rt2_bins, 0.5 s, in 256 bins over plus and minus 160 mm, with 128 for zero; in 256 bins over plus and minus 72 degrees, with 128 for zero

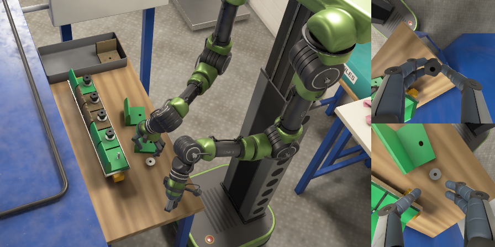R 434 -60 945, -2 1 -100, -72 70 2, 48, tips 0 -33 145, 12 32 147, -12 32 147. L 465 216 1018, -1 0 -100, 75 66 0, 25, tips 0 22 145, 12 -20 146, -12 -20 146. Base. Camera 900 852 2438, -35 -51 -79, -89 44 11

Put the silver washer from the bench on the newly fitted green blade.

0 125 128 111 128 128 125 157 128 128 128 128 128 128 128 128 128 128 128 128 128 128 128 234 128 128 128 128 128 128 128 128 128 128 128 128
